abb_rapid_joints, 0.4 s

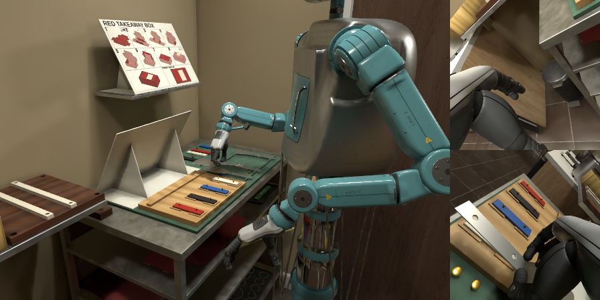R joints -1 13 6 105 45 -85 -60, 358 -230 945, -1 -1 -100, 49 87 -1, 6, tips 18 31 106, 18 61 108, 7 43 68. L joints -34 29 2 118 15 -45 17, 270 330 904, 0 0 -100, -100 0 0, 96, tips 15 12 123, 21 -106 124, 4 -106 125. Torso joints 500. Base. Camera 347 1008 1432, -1 -95 -32, -100 1 0
T_ROB_R: MoveAbsJ [-1.3,12.8,5.5,104.8,45.2,-85.1,-60.2], vmax, fine, tool0;
T_ROB_R: g_MoveTo 6.3;
T_ROB_R: Set_thumb [17.7,31.0,106.2];
T_ROB_R: Set_index [18.3,61.2,107.6];
T_ROB_R: Set_middle [6.7,43.4,67.9];
T_ROB_L: MoveAbsJ [-34.4,29.4,2.0,118.3,14.8,-44.5,17.1], vmax, fine, tool0;
T_ROB_L: g_MoveTo 96.0;
T_ROB_L: Set_thumb [15.2,12.0,123.1];
T_ROB_L: Set_index [21.2,-105.6,124.2];
T_ROB_L: Set_middle [4.1,-106.2,125.3];
Set_torso [499.9];
Set_base [0.0,0.0,0.0];

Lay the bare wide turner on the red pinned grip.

T_ROB_R: MoveAbsJ [9.9,12.0,-12.3,96.0,40.4,-76.1,-47.6], vmax, fine, tool0;
T_ROB_R: g_MoveTo 3.0;
T_ROB_R: Set_thumb [17.5,32.1,105.1];
T_ROB_R: Set_index [18.8,57.8,106.1];
T_ROB_R: Set_middle [6.7,43.4,68.0];
T_ROB_L: MoveAbsJ [-34.4,29.4,2.0,118.2,14.8,-44.4,17.0], vmax, fine, tool0;
Set_base [-0.1,-0.2,0.0];
